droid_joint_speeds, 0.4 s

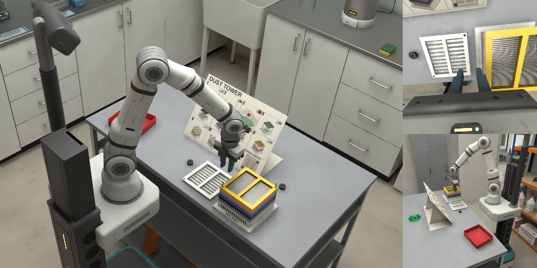R joints 36 12 125 0 43 -38, 382 -236 996, 0 1 -100, 2 -100 -1, 26. Torso joints 512. Base. Camera -685 -1038 2283, 57 50 -65, 70 -72 6

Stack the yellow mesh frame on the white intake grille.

[0.36, 0.25, -0.46, 0.00, 0.21, -0.36, 0.76, 0.000, 0.000, 0.000, 0.000]
